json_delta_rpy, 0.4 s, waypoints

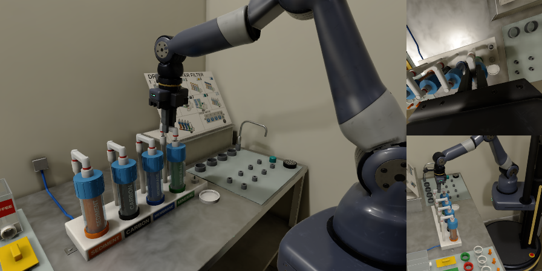R 534 256 232, 11 3 -99, 30 -96 0, 13. Base. Camera -82 498 418, 82 -49 -31, -51 -86 1

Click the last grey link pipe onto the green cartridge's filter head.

{"arm": {"position": {"x": -1.2, "y": -0.8, "z": -29.5}, "rotation": {"roll": 0.1, "pitch": -0.1, "yaw": 0.0}, "grip": 0.00}, "base": {"forward": -0.1, "left": -0.1, "turn_left": 0.0}}
